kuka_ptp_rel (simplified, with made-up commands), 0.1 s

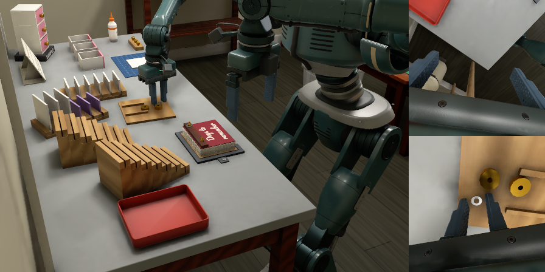R joints 102 79 -123 118 -99 70 -55, 353 -368 822, 0 0 -100, 100 8 0, 26. L joints 120 39 -106 104 -68 89 -16, 432 158 1041, 0 1 -100, -98 -22 -1, 110. Torso joints 356. Base. Camera 1005 796 1464, -50 -70 -51, -82 58 0

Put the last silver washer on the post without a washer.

R: PTP_REL {A1 -0.09, A2 -0.06, A3 -0.03, A4 -0.05, A5 -0.03, A6 -0.11, A7 0.02}
